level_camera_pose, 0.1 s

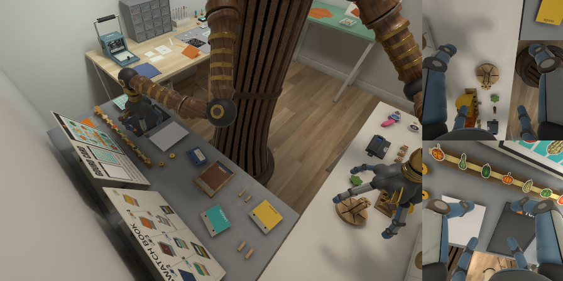R -316 776 711, 1 100 0, -32 0 95, 112, tips 0 -66 179, 66 0 179, 0 66 179, -66 0 179. L 555 645 272, 0 100 0, -100 0 -1, 195, tips 0 110 179, 110 0 179, 0 -110 179, -110 0 179. Base. Camera 859, 2 78 62, 100 -3 0
R421694428501600500468500595112t500500500i500500500m500500500r500500500 L639661318500600500400500499195t500500500i500500500m500500500r500500500 B500500500

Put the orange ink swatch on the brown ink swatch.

R410694436500600500492500600113
